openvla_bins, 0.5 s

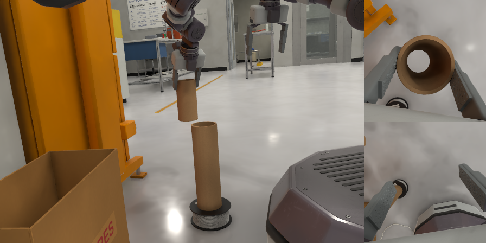R 274 -236 1045, 3 89 45, 98 -12 18, 104. L 13 -133 1184, -7 75 65, 95 -15 27, 72. Camera 513, -8 -97 -21

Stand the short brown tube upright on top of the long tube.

128 128 128 128 128 128 255 136 101 40 128 120 127 173
